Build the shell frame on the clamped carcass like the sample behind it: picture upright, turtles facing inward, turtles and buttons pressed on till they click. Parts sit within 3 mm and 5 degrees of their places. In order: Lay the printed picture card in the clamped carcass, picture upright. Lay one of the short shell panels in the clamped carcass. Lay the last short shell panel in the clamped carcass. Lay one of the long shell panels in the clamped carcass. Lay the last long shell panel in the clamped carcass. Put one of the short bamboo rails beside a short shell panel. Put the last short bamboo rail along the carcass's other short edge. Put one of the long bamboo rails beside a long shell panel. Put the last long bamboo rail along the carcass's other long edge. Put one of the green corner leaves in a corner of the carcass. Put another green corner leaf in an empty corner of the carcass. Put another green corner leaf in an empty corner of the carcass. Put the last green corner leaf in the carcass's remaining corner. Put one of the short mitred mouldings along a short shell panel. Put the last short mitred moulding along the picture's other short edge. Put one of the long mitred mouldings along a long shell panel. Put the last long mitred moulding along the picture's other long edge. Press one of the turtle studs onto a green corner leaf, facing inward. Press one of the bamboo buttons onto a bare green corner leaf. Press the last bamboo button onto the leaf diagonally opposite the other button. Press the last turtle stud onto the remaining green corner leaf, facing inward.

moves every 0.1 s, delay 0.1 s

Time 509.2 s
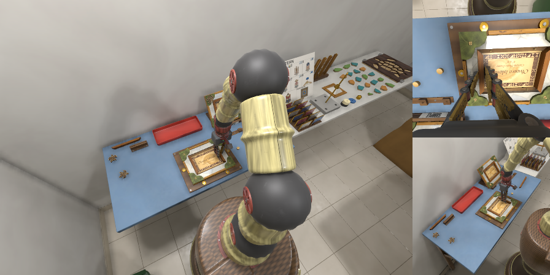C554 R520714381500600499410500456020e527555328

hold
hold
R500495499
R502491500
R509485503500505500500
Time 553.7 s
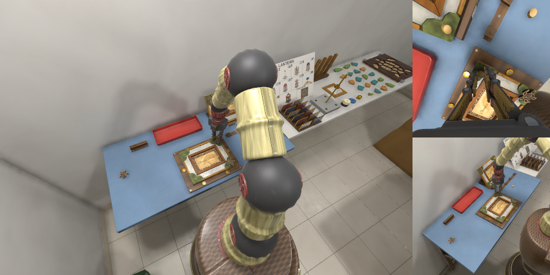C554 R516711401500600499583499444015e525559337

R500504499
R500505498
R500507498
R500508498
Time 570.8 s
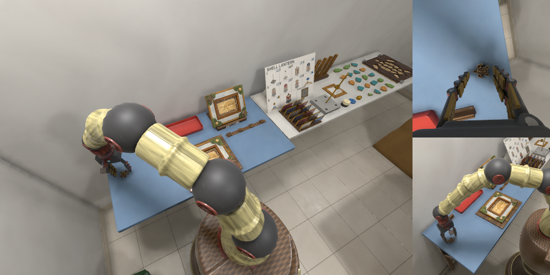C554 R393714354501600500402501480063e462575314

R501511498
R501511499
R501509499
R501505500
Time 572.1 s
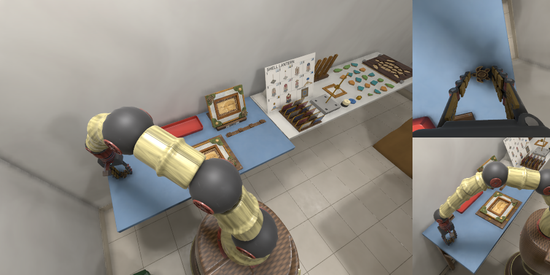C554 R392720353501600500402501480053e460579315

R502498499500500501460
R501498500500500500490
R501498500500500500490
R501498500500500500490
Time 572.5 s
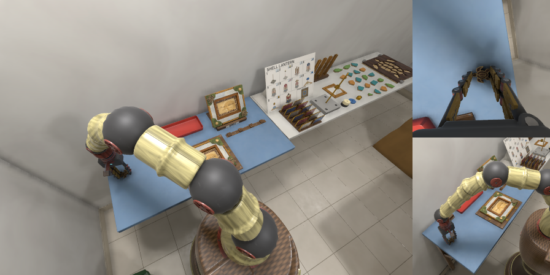C554 R392720353501600500402501480047e460579315

hold
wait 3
R501494499
R503488500
R509480502500502500500
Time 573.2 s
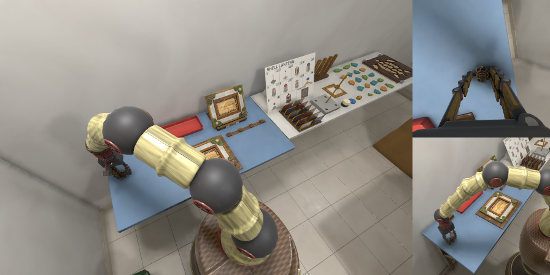C554 R393720353501600499402501480047e460579315

R519476506500504500500
R534474510500506500500
R546474514500508500500
R553478517500509500500
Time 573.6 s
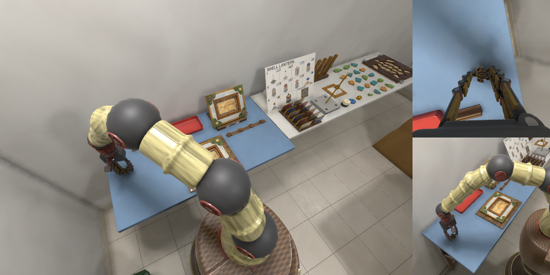C554 R400712356500600500401500485047e467571315

R555485517500510499500
R555492517500510499500
R555497518500510499500
R556499518500510499500
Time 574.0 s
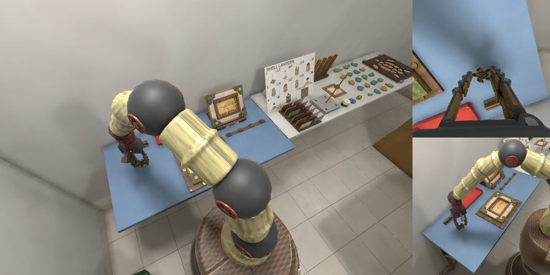C554 R421705363499600500400499498047e480561316

R556499518500510499500
R557499517500511499500
R556499518500511499500
R555498518501510499500
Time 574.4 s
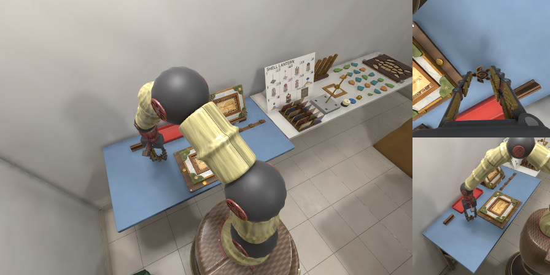C554 R443705370500600499401500513047e492557319

R554499517501509499500
R548500515500508499500
R539502512500507499500
R524503508500505499500
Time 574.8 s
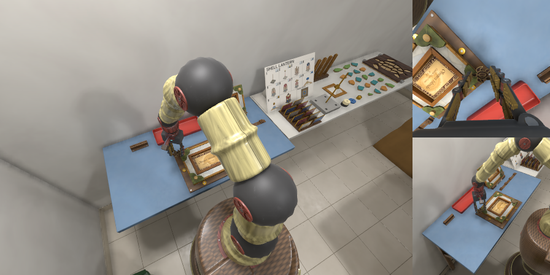C554 R465706377500600499404500527047e502555322

R513505504
R505504501
R502502500501500500500
hold
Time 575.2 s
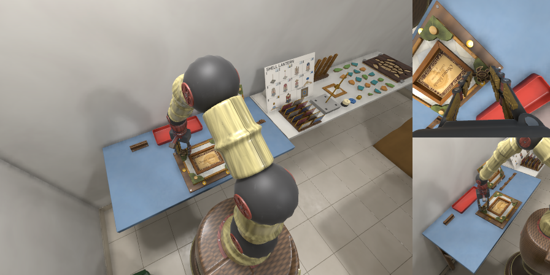C554 R471708379500600499405501531047e504555324

R501499499
hold
hold
R502501500
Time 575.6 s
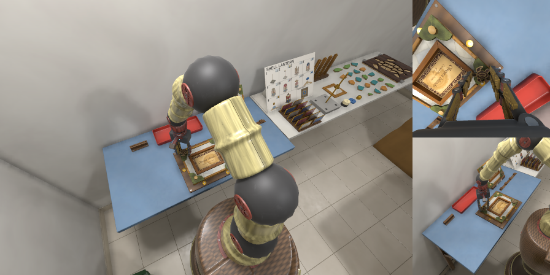C554 R471708379500600500405500531047e504555324

R503504501
R503505501
R502504500
R502503500
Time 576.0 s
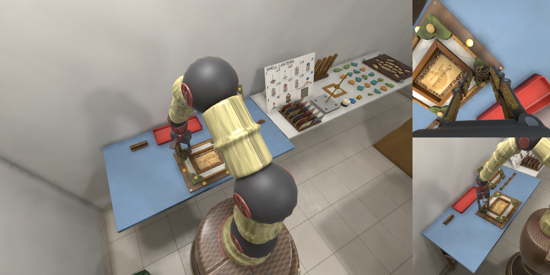C554 R472710379500600500405500531047e504556325

R501503499
R501503500
R502504500
R502506500
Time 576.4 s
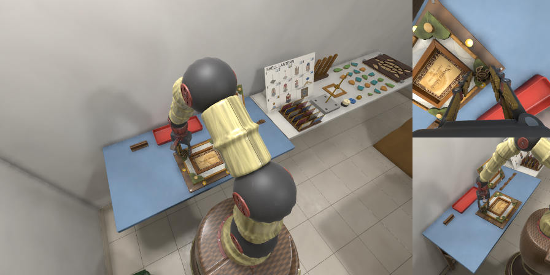C554 R472711379500600500405500531047e503557326

R502509500
R502509500
R502510500
hold
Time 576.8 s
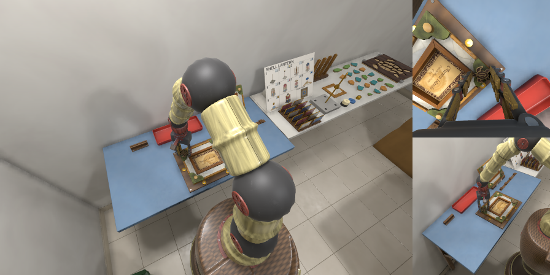C554 R471712380500600500405500531047e502558328

hold
R502506500500500500500
R502502500
R502499500
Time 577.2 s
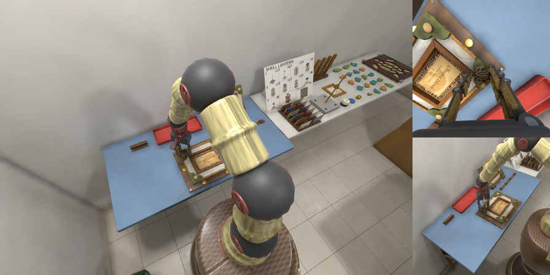C554 R471712380500600499405501531047e502558328

R502497500
R502496500
hold
hold
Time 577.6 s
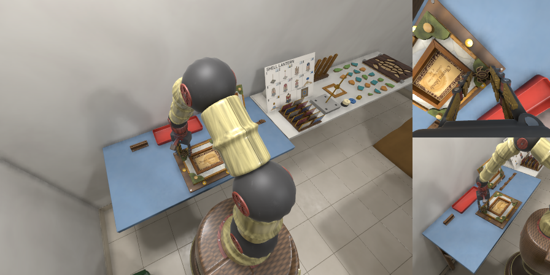C554 R472712379500600499405501531047e503557326

R502497500
R502498500500500500510
hold
hold
R502499500
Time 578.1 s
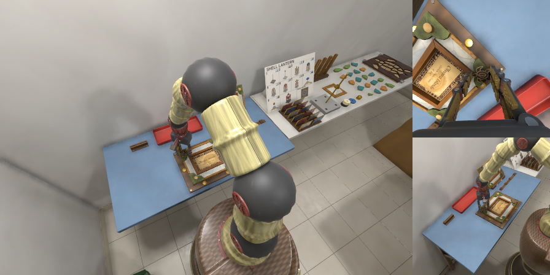C554 R472712379500600499405501531047e503557326

hold
hold
hold
hold
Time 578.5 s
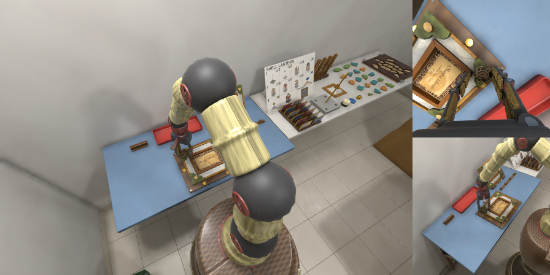C554 R472712379501600499405501531057e503558326

hold
R501491500
R502484499500500500540
R506482495501500500540
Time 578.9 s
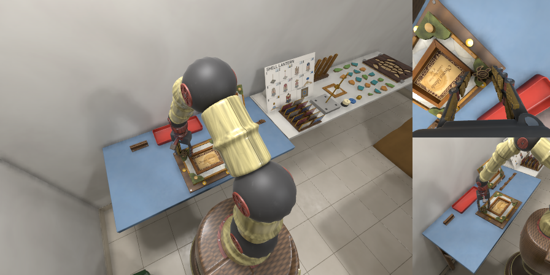C554 R472710379501600499405501531057e503557325

R513484489500500500540
R521480484500500500540
R526473481500500500540
R529470478500500500540
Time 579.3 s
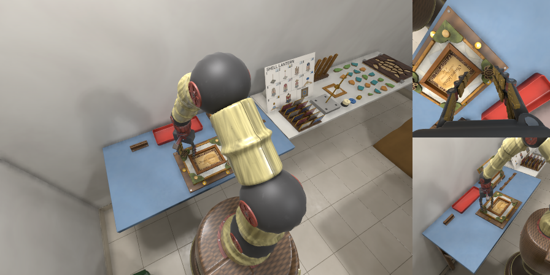C554 R478702374500600500405500531066e508551319

R530470477500500500540
R530470477499500500540
R529470477499500500540
R529470477499500499536
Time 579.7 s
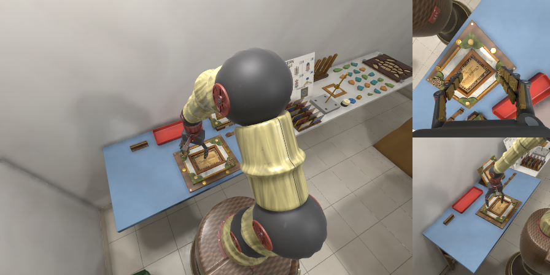C554 R489690365499600500405499531100e518542306

R529470477
R527472479
R524475482
R517484487
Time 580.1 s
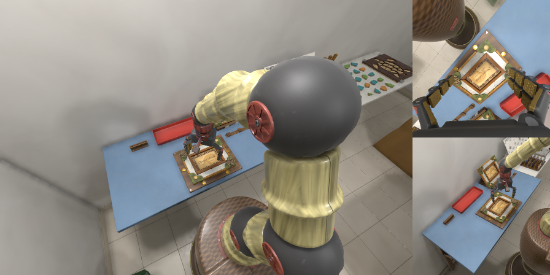C554 R500679357500600500405500531132e527536290

R510492493
R504497498
R501498499500500500500
R501498499
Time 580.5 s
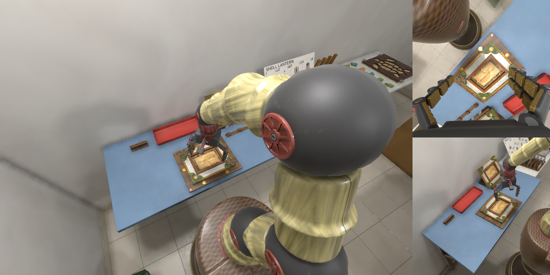C554 R503676354500600500405500531131e530535284

hold
hold
hold
hold
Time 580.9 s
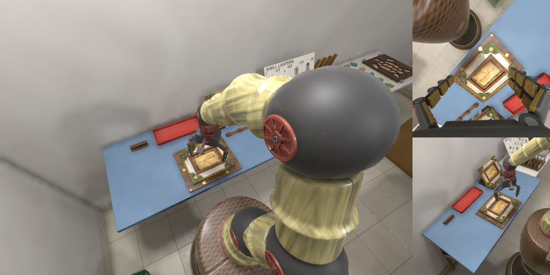C554 R503676354500600500405500531131e530535283

hold
hold
hold
hold
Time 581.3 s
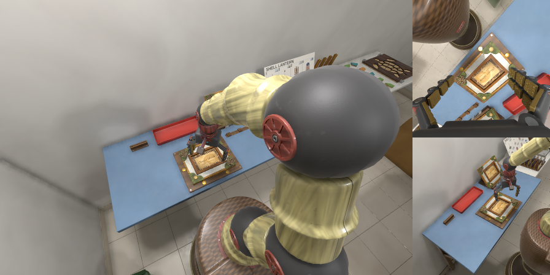C554 R503676354500600500405500531131e530535283

hold
hold
hold
hold
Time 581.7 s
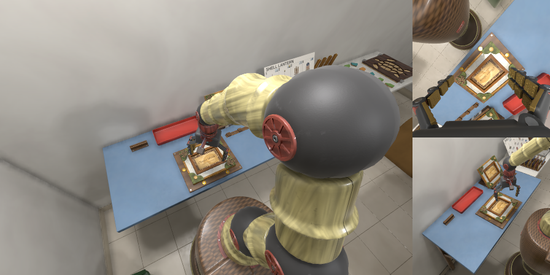C554 R503676354500600500405500531131e530535283

done
